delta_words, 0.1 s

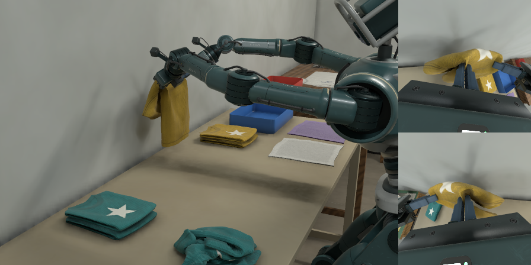R -67 364 1826, -79 56 -23, -1 37 93, 5. L -122 366 1712, -31 56 76, 73 -37 58, 4. Base. Camera 676, 0 30 95, 100 0 0

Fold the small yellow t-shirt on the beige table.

R left 5 down 20 near 3 tipaway 1 tipleft 1 close 5 L left 5 down 20 near 2 tipaway 0 close 4 B500500500
